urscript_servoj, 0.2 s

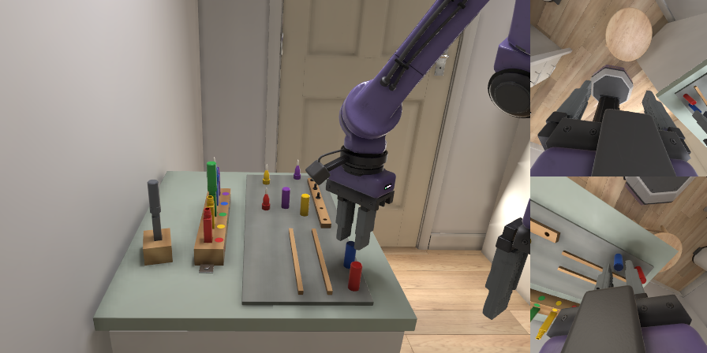R joints 152 -12 -19 130 49 -37 137, 378 -321 68, 0 0 -100, -11 99 0, 26. L joints 142 -4 40 91 -5 -69 67, 474 -6 165, 0 0 -100, 0 -100 0, 94. Torso joints 694. Camera 834 57 421, -54 -74 -40, -82 58 3
servoj([2.6553, -0.2157, -0.3293, 2.2740, 0.8479, -0.6497, 2.3880]) # right
rq_move(185) # right
servoj([2.4841, -0.0664, 0.6915, 1.5854, -0.0875, -1.2083, 1.1676]) # left
rq_move(0) # left
set_torso([0.694])

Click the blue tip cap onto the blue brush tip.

servoj([2.6081, -0.1870, -0.3151, 2.2702, 0.8558, -0.5838, 2.3474]) # right
servoj([2.4862, -0.0648, 0.6916, 1.5887, -0.0880, -1.2069, 1.1676]) # left
